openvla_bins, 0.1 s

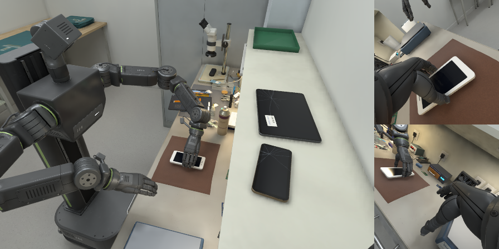R -157 215 763, 14 62 77, 98 -17 -4, 81, tips 13 -10 103, 18 89 104, 3 90 105, -11 90 102, -24 88 86. L 2 151 1015, -10 78 62, 27 -58 76, 67, tips 13 -2 105, 18 -81 106, 4 -82 105, -11 -81 102, -23 -79 90. Base. Camera 1525, 1 -78 -62

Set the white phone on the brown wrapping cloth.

128 128 128 128 128 128 255 128 128 128 128 128 128 128 128 128 128 128 128 128 128 128 128 129 129 128 128 128 165 128 128 128 128 128 128 128 128 128 128 128 128 128 128 128 128 128 128
